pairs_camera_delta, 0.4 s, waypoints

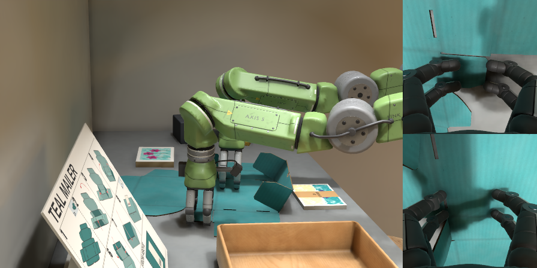R 76 120 1497, -3 97 25, -8 25 -96, 67, tips 19 -43 145, 18 41 145, -18 43 145, -18 -44 145. L -2 188 1288, -1 92 39, -8 39 -92, 34, tips 18 29 132, 18 -21 130, -18 -21 130, -18 29 131. Base. Camera 517, 2 -97 -26

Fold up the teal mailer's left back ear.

R: position x=+2 y=+20 z=+6 rotation rx=+0.2 ry=+0.1 rz=-0.5 grip=+12 thumb thumb_x=-1 thumb_y=-1 thumb_z=-1 index index_x=+0 index_y=+12 index_z=+2 middle middle_x=+0 middle_y=+0 middle_z=+0 ring ring_x=+0 ring_y=+0 ring_z=+1 | L: position x=+0 y=-15 z=+4 rotation rx=+4.8 ry=+0.3 rz=-0.6 grip=-19 thumb thumb_x=+0 thumb_y=-9 thumb_z=-3 index index_x=+0 index_y=+4 index_z=-1 middle middle_x=+0 middle_y=+4 middle_z=-1 ring ring_x=+0 ring_y=-10 ring_z=-2 | base forward=+0 left=+0 turn_left=-0.1
